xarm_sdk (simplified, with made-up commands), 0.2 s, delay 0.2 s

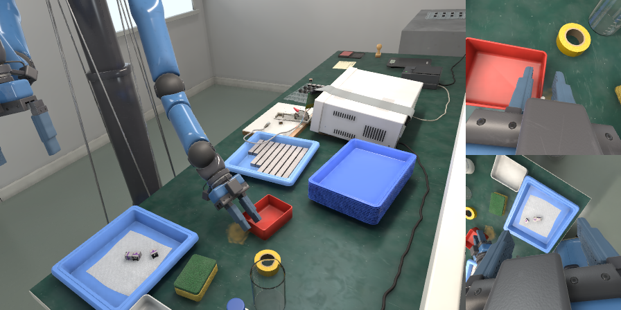R 706 -8 373, 21 7 -97, -9 -99 -9, 94. L 651 398 41, 64 41 -65, 54 -84 0, 30. Camera 1265 300 632, -85 10 -52, 18 98 -11
right.set_servo_cartesian([705.7, -7.9, 373.2, -174.5, -11.8, -6.4])
right.set_gripper_position(850)
left.set_servo_cartesian([651.1, 397.7, 41.4, 179.8, -49.7, 33.0])
left.set_gripper_position(275)

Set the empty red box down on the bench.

right.set_servo_cartesian([705.7, -8.0, 373.3, -174.5, -11.9, -6.4])
left.set_servo_cartesian([641.5, 392.1, 64.4, 179.7, -49.7, 33.1])
left.set_gripper_position(546)
